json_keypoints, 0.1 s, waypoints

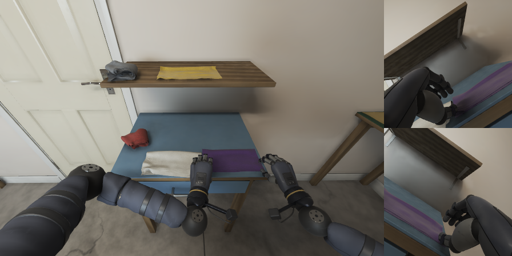R 513 -286 837, 77 15 -62, 62 7 78, 22, tips 15 28 124, 21 65 125, 4 65 125, -13 66 121, -28 68 109. L 512 -66 840, 77 -18 -62, -61 8 -79, 22, tips 15 -28 124, 21 -65 126, 4 -65 125, -13 -66 122, -28 -68 109. Base. Head 0 38. Camera 137 0 1328, 79 0 -62, 0 -100 0
{"right": {"points": [420.8, -304.8, 911.5, 500.3, -287.9, 820.8, 526.1, -284.9, 853.5], "thumb": [15.0, 28.3, 124.0], "index": [21.1, 64.9, 125.0], "middle": [3.9, 65.4, 124.9], "ring": [-12.7, 66.2, 121.3], "little": [-27.9, 67.6, 109.4]}, "left": {"points": [420.0, -43.8, 913.5, 499.0, -63.8, 823.0, 524.7, -67.3, 856.0], "thumb": [15.0, -28.4, 124.2], "index": [21.1, -65.2, 125.5], "middle": [3.9, -65.5, 125.4], "ring": [-12.8, -65.7, 121.7], "little": [-27.6, -67.7, 108.8]}, "base": [0.0, 0.0, 0.000], "head": [-0.002, 0.664]}

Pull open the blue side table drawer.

{"right": {"points": [412.8, -304.6, 921.9, 491.8, -287.7, 830.9, 517.7, -284.7, 863.4], "thumb": [14.9, 28.6, 124.0], "index": [21.1, 65.4, 125.0], "middle": [4.0, 65.3, 125.1], "ring": [-12.8, 66.2, 121.3], "little": [-28.0, 68.0, 109.5]}, "left": {"points": [409.2, -29.6, 925.8, 487.9, -48.7, 834.9, 513.7, -52.5, 867.6], "thumb": [15.0, -28.6, 124.2], "index": [21.0, -65.9, 125.0], "middle": [3.8, -65.7, 125.3], "ring": [-12.8, -65.8, 121.7], "little": [-27.9, -66.9, 108.9]}, "base": [-0.3, 0.0, 0.001], "head": [0.000, 0.663]}
